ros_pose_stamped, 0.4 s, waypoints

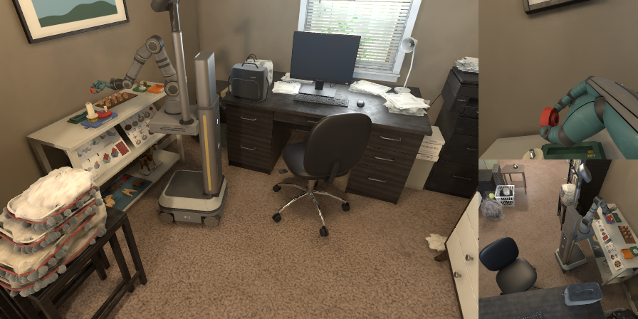R 538 97 1009, 64 64 -43, 77 -54 33, 15, tips 12 20 104, 13 58 105, 5 38 52. Base. Camera -591 1682 1644, 11 -82 -56, -99 -13 0
pose: {position: {x: 0.5381, y: 0.0968, z: 1.0092}, orientation: {x: -0.705, y: -0.465, z: -0.524, w: 0.110}}
gripper: {position: 0.0150}
thumb: {thumb_x: 0.0124, thumb_y: 0.0202, thumb_z: 0.1042}
index: {index_x: 0.0125, index_y: 0.0578, index_z: 0.1054}
middle: {middle_x: 0.0051, middle_y: 0.0378, middle_z: 0.0524}
base: {forward: 0.0000, left: 0.0000, turn_left: 0.000}

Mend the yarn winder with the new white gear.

pose: {position: {x: 0.5289, y: -0.0632, z: 0.9562}, orientation: {x: -0.770, y: -0.379, z: -0.504, w: 0.094}}
gripper: {position: 0.0000}
thumb: {thumb_x: 0.0128, thumb_y: 0.0286, thumb_z: 0.1024}
index: {index_x: 0.0137, index_y: 0.0490, index_z: 0.1036}
middle: {middle_x: 0.0051, middle_y: 0.0379, middle_z: 0.0523}
base: {forward: 0.0000, left: -0.0002, turn_left: 0.000}
